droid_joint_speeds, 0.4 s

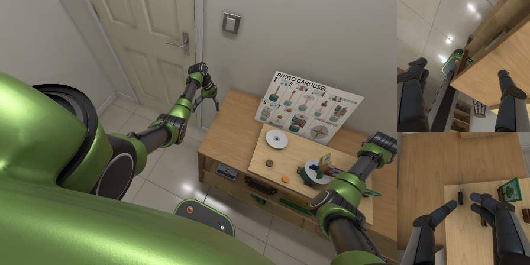R joints 24 33 63 -11 -47 147, 682 -583 141, -1 -57 -82, -100 0 2, 24, tips 0 -21 146, 12 20 147, -12 20 147. L joints 9 35 58 34 -92 121, 638 251 97, -30 -2 -95, 53 -84 -15, 126, tips 0 75 145, 12 -74 147, -12 -74 147. Torso joints 662. Base. Camera 95 28 870, 44 22 -87, 44 -90 0

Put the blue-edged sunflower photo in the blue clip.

[0.08, 0.14, -0.47, 0.04, 0.36, -0.04, 0.81, 0.000, 0.000, 0.000, 0.000, 0.000, 0.000, 0.000, 0.000, 0.000, 0.00, 0.00, 0.00, 0.00, 0.00, 0.00, 0.00, 0.000, 0.000, 0.000, 0.000, 0.000, 0.000, 0.000, 0.000, 0.000, 0.000, 0.000, 0.000, 0.000]
